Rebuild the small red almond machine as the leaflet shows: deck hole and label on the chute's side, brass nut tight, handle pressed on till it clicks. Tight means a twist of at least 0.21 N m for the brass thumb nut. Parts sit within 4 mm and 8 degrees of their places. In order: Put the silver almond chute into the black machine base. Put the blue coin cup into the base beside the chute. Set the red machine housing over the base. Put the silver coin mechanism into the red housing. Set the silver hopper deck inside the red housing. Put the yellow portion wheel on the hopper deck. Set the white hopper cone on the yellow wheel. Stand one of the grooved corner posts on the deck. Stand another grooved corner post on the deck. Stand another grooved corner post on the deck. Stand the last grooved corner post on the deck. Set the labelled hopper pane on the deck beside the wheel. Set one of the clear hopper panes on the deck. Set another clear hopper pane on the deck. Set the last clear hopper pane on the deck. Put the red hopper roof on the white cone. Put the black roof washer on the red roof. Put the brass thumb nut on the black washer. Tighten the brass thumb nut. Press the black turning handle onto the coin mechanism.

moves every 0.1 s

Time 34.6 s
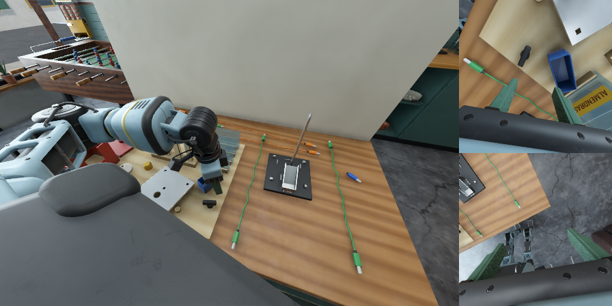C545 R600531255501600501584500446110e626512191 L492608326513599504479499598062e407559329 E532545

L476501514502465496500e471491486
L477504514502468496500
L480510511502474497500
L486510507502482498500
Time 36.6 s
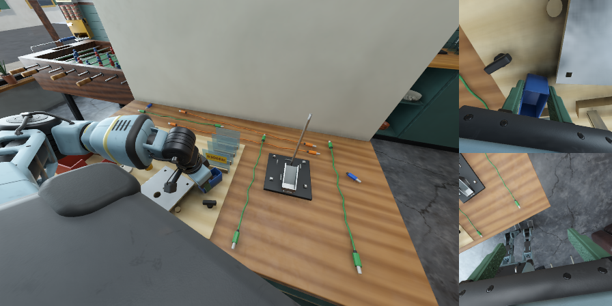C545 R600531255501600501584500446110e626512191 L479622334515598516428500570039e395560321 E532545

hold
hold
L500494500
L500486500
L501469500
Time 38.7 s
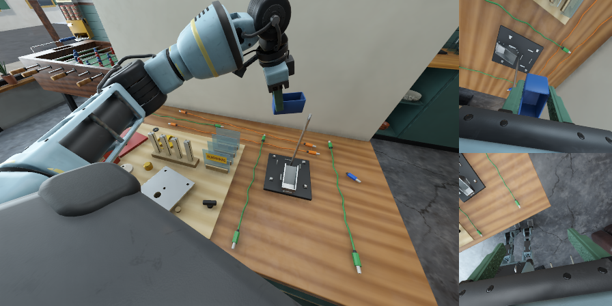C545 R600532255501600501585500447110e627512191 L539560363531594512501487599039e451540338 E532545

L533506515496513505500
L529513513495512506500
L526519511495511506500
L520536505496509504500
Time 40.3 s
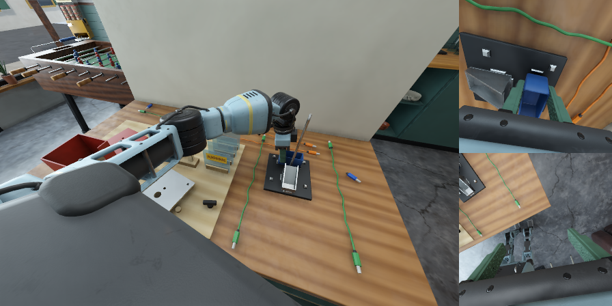C545 R600532255501600501585500447110e627512191 L554617364521598495526500597039e474563330 E532545

L501503500
L501507499
L501509499
L500508500
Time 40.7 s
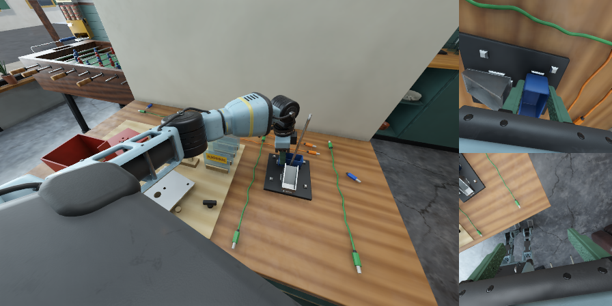C545 R600532255501600501585500447110e627512191 L554620363520598495526500597039e475564330 E532545

L500505500
hold
hold
L500503500499500501517
hold
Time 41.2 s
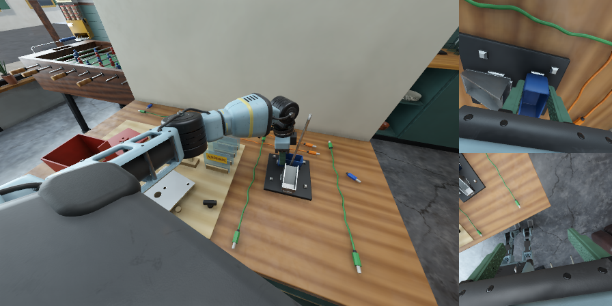C545 R600532255501600501585500447110e627512191 L554620363521598495526500597039e475564330 E532545

hold
hold
L500495500
L500486500
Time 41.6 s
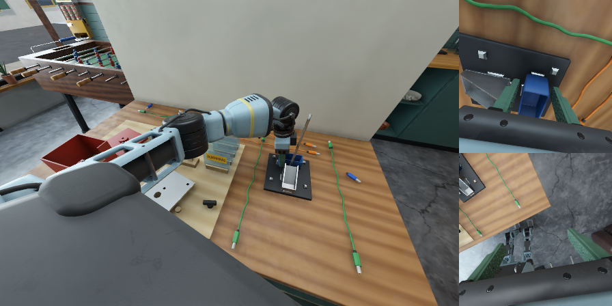C545 R600532255501600501585500447110e627512191 L554621363520598494526500597056e475564330 E532545

L500479501
L500476501
L495471502500500500474
L485462504
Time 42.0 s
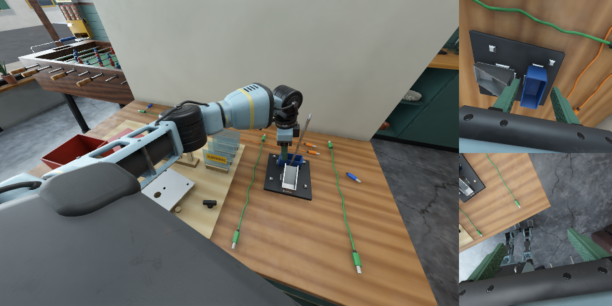C545 R600532255501600501585500447110e626512191 L553610363520598494526500597051e474559331 E532545

R500500500 L472456506501500501500
L459458507501500503500
L449467506501500505500
L441479504501500506500
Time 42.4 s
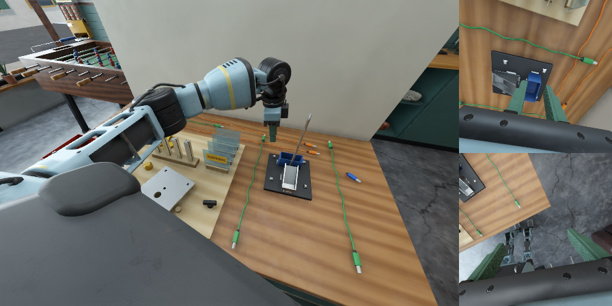C545 R600532255501600501585500447110e627512191 L537593366517599496526499597030e459552337 E532545

L436490503501501507500
L433496502501501507500
L433498501501501507500
L433499501502501507500
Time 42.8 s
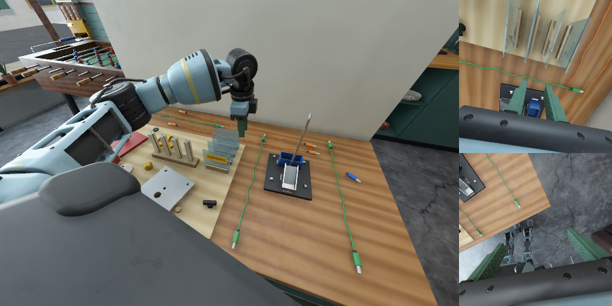C545 R600532255500600501585500447110e627512191 L509590367507600499527499596030e436551338 E532545

L433499501502501508500
L432499502501500508500
L433499502501500508500
L433499502502501508500
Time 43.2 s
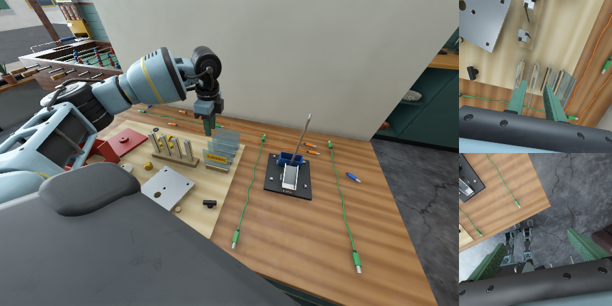C545 R600532255500600501585500447110e627512191 L481589367497600502527499596030e415550333 E532545

L433499501502501507500
L433498501501500507500
L434497501502500508500
L435498502502501508500
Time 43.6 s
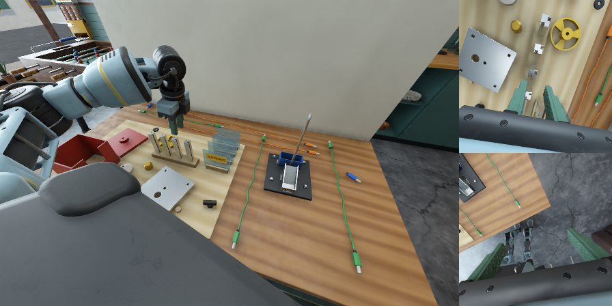C545 R600532255501600501585500447110e627512191 L452589368486599505528499596030e396548324 E532545

L434498502502501507500
L433498502502500507500
L434497501502500507500
L434497502502501507500
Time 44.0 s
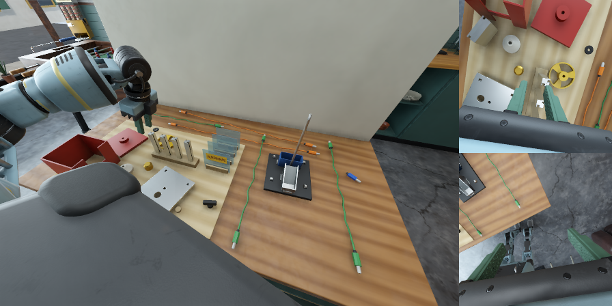C545 R600532255501600501585500447110e627512191 L424588368476597508529499596030e381545311 E532545

L434497502502501508500
L434498502502500508500
L435499502502500507500e480497472
L435501501502501507500
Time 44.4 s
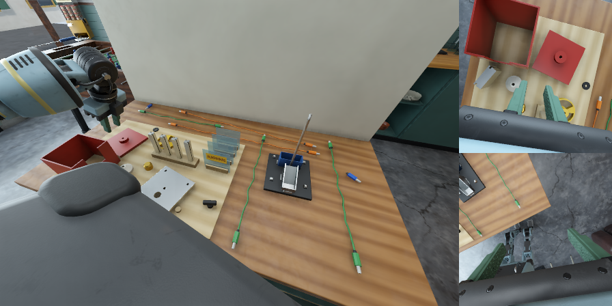C545 R600531255501600501585500447110e627512191 L395587369466593511530500595030e372542299 E532545

L445511501502501506500
L463525501502500504500
L482527501501500502500
L494515500
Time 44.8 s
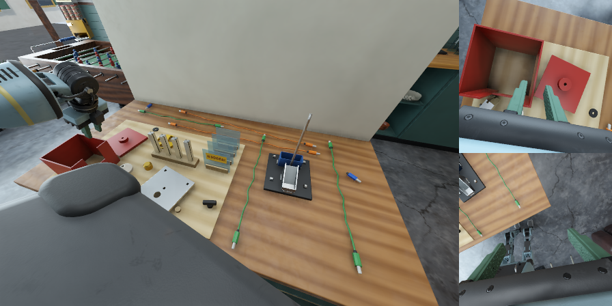C545 R600531255501600501585500447110e627512191 L378595369461591513531499595030e368541292 E532545

hold
L501500500
hold
hold
hold
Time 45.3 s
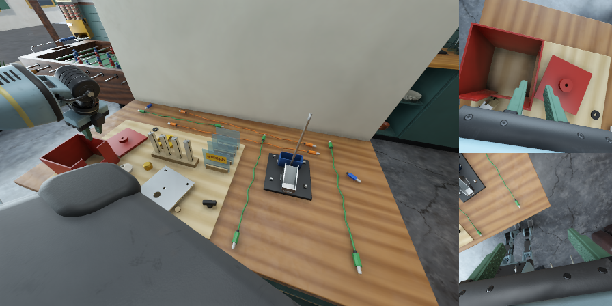C545 R600531255501600501585500447110e626512191 L378596369461591513531499595030e368541292 E532545

L501500500
hold
hold
hold
L499508500500499500500
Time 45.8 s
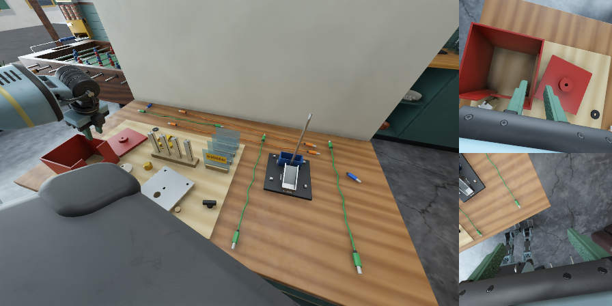C545 R600531255501600501585500447110e626512191 L378596369461591513531499595030e368541292 E532545

L498515500
L499519500
L500518500
L500518500
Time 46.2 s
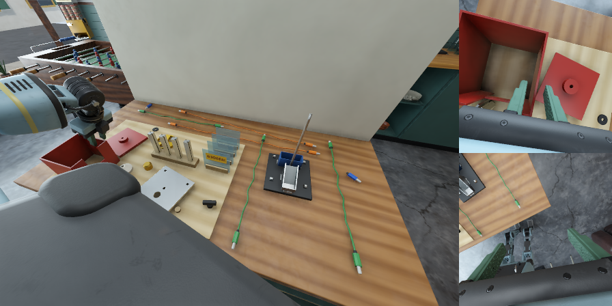C545 R600531255501600501585500447110e626512191 L378604369460591513530499595030e369541293 E532545

L500516500
L500510500
hold
hold
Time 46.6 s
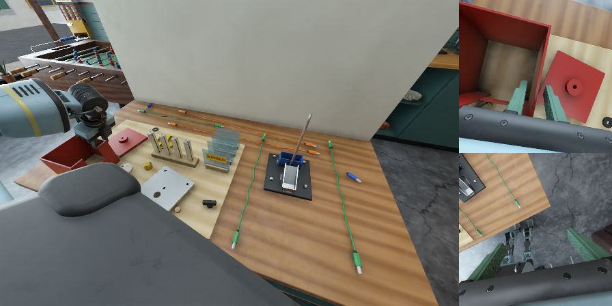C545 R600531255501600501585500447110e626512191 L378607369460591513530499595030e369542293 E532545

L500500500501499500470
hold
L500500500500500500500
hold
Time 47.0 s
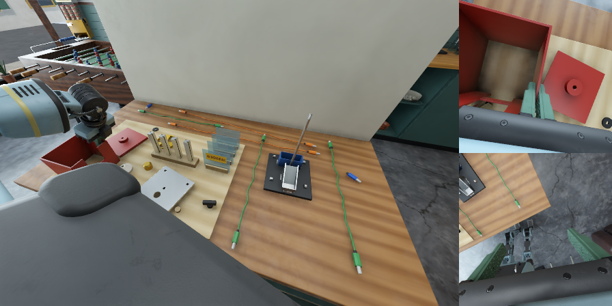C545 R600531255501600501585500447110e626512191 L378607369460591513529499596004e369541293 E532545

hold
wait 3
L500494500
L499486499
L496470494500501501500e495500490
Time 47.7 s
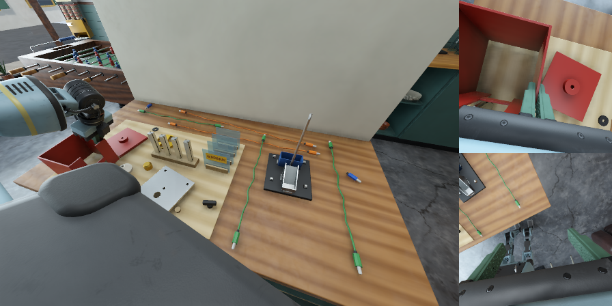C545 R600531255501600501585500447110e627512191 L377604369461591514529498596004e368541292 E532545

L497455490499503502500
L512448491499506502500
L531450496499509501500
L546456502499512501500
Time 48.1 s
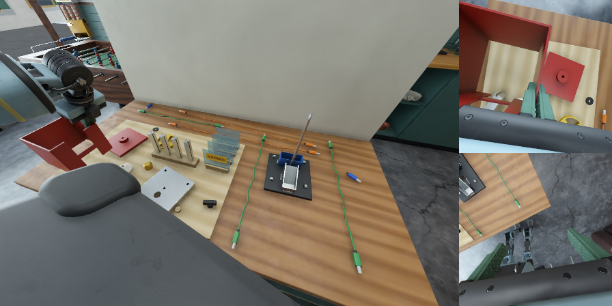C545 R600531255501600501585500447110e627512191 L385583366462591518539498592004e367540289 E532545

L553462506499513501500
L557466507500513501500
L556469505500512501500
L543478503499509501500
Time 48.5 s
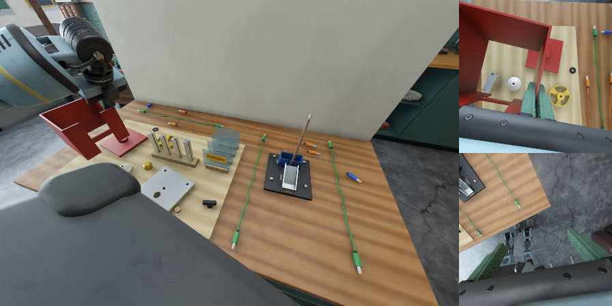C545 R599531255501600501585500447110e626512191 L408570368466591524555499584004e374542301 E532545

L527486502499506501500
L518490501500505501500
L518490500500504501500
L519490500499504502500e510498513
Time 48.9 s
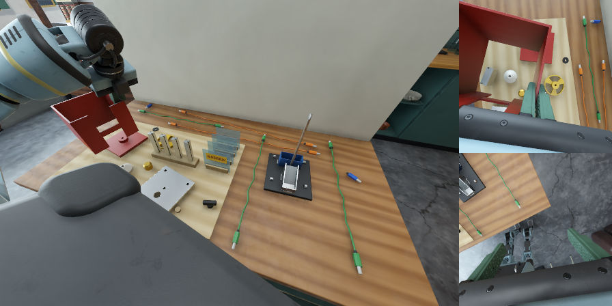C545 R600531255501600501585500447110e627512191 L416566369468591526560498580004e378543308 E532545

Re499498498 L519490501499504502500e510493511
Re499499499 L525487502500505502500e512488512
Re500502500 L537483501500507502500e518483518
L549476501500510502500e526478523
